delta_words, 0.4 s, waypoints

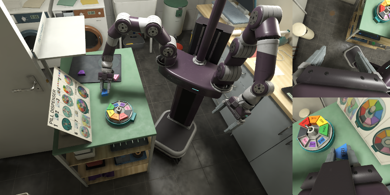R -241 922 770, -7 72 -69, -99 0 10, 37. L 381 701 424, -41 90 -13, -31 -1 95, 94. Base. Camera 1009, 3 79 62, 100 -4 0

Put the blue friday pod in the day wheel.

R right 37 up 22 near 38 cw 25 close 10 L right 1 tipaway 0 B500500500
